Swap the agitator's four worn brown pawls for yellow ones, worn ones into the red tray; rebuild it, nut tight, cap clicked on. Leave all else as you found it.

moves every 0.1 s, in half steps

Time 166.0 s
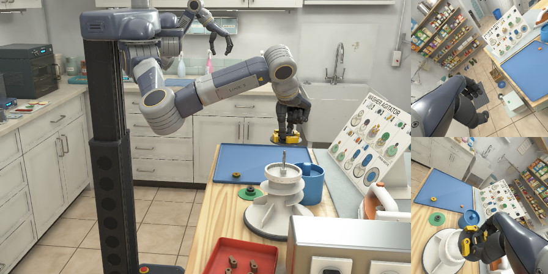C520 R556587501500600501556499583016t514525624i515567625m506545563r490543556l478541551e474564476 L517558695500600501401500511040t515481624i521426625m504425625r488425622l473423609e449569719

hold
hold
hold
hold
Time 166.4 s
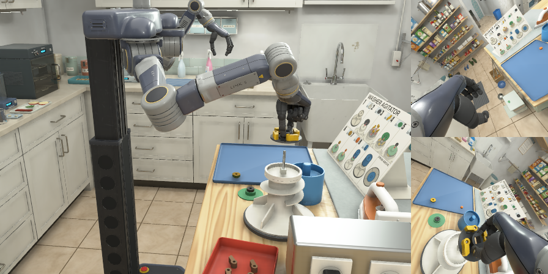C520 R557587503500600500555500583016t514525624i515567625m506545563r490543556l478541551e474564476 L517559697500600500401500510040t515481624i521426625m504425625r488425622l473423609e449569719

hold
hold
hold
hold
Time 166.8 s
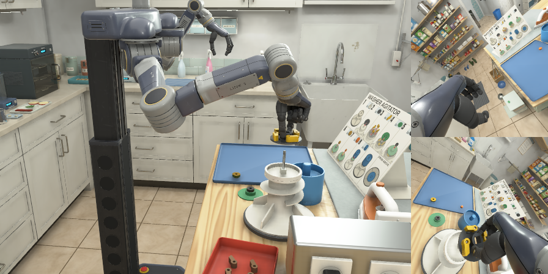C520 R557587502500600500556500583016t514525624i515567625m506545563r490543556l478541551e474564476 L517558696500600500401500511040t515481624i521426625m504425625r488425622l473423609e449569719

R498512506
R496526504
R496530502
R496524500
